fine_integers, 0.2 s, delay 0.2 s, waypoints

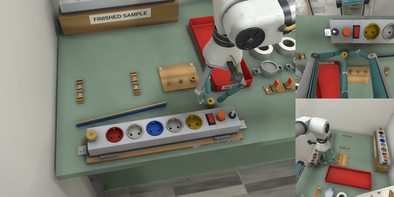R 522 -134 34, 0 0 -100, 59 81 0, 30, tips 0 -22 200, 19 11 200, -18 11 200. Camera 125 138 645, 58 -14 -80, -27 -96 -2
52211,-13441,3413,9646,29850,-11,3047,0,-2168,19975,1876,1082,19960,-1837,1130,19951

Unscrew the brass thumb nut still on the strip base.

51444,-7719,8983,14850,27637,34,3037,0,-2091,19971,1876,1121,19955,-1859,1131,19946
